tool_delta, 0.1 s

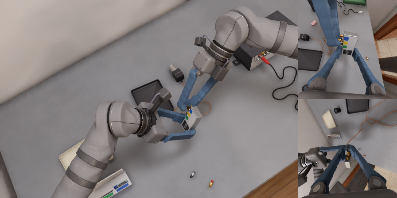R -4 793 450, -54 72 -44, 68 68 27, 18. L -13 825 400, 62 74 25, 37 0 -93, 37. Camera 967, -12 85 51, 99 14 0

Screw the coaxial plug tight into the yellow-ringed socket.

R500501499513501498489 L499499503501513499484
